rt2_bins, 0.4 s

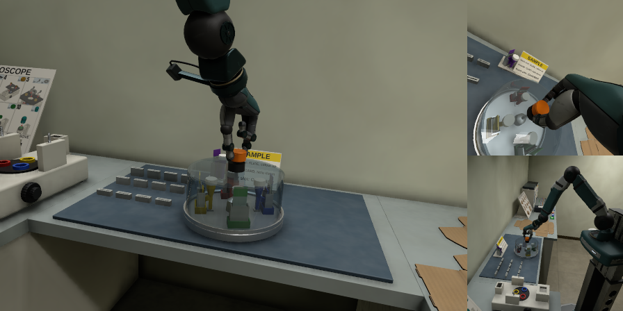R 444 -355 151, 0 0 -100, 71 -70 0, 17, tips 15 25 125, 15 69 126, 6 45 64. Base. Camera -186 -270 313, 96 -12 -26, -10 -99 7

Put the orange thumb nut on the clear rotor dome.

0 128 128 128 128 128 128 212 114 130 128 141 126 128 128 128 130 128 128 128
